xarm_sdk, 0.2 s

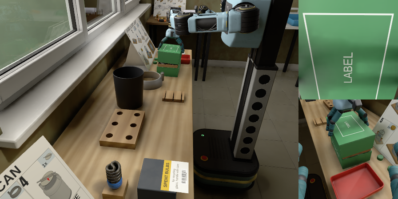R 301 -363 999, 40 86 -30, 91 -43 0, 112, tips 19 -66 131, 19 66 131, -19 66 131, -19 -66 131. L 407 -130 901, 5 4 -100, -100 7 -5, 112, tips 18 76 125, 19 -76 125, -19 -76 125, -19 76 125. Base. Camera 324 1305 1373, 13 -85 -51, -99 -15 0
right.set_servo_cartesian([300.6, -362.9, 999.3, -179.9, -72.3, 64.8])
right.set_gripper_position(850)
right.move_thumb(18.6, -65.9, 131.1)
right.move_index(18.6, 65.8, 131.2)
right.move_middle(-18.6, 65.8, 131.2)
right.move_ring(-18.6, -65.8, 131.2)
left.set_servo_cartesian([407.3, -129.6, 900.6, -177.2, 2.4, -93.9])
left.set_gripper_position(850)
left.move_thumb(18.3, 75.5, 125.3)
left.move_index(18.6, -76.1, 124.7)
left.move_middle(-18.6, -76.3, 124.7)
left.move_ring(-18.6, 75.9, 124.8)
base.move(0.0, 0.0, 0.0)

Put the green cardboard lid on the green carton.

right.set_servo_cartesian([300.5, -363.0, 999.2, -180.0, -72.2, 64.8])
right.move_thumb(18.6, -65.8, 131.2)
right.move_index(18.6, 65.7, 131.2)
right.move_middle(-18.6, 65.7, 131.2)
right.move_ring(-18.6, -65.7, 131.2)
left.set_servo_cartesian([411.3, -126.1, 899.1, -177.1, 2.3, -93.9])
left.move_thumb(18.3, 69.8, 128.1)
left.move_index(18.6, -68.2, 128.6)
left.move_middle(-18.6, -68.3, 128.6)
left.move_ring(-18.6, 69.6, 127.9)
